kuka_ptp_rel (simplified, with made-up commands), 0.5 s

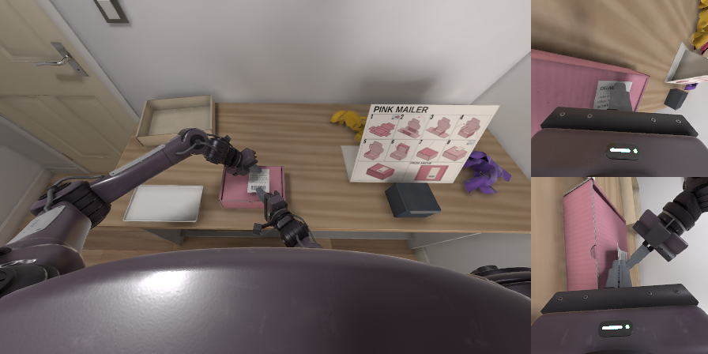R joints -13 28 -52 111 22 -12 -69, 407 22 946, 80 50 -33, 38 0 93, 0. L joints 45 38 -64 90 -52 -10 132, 507 30 935, 17 -59 -79, 16 -78 61, 0. Torso joints 857. Base. Head 0 60. Camera 120 1 1552, 50 0 -87, 0 -100 0

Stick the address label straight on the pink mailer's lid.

R: GRIP(18.1)
L: PTP_REL {A1 0.02, A2 -0.03, A3 -0.01, A4 -0.07, A5 -0.01, A6 0.03, A7 -0.02}
L: GRIP(0.4)
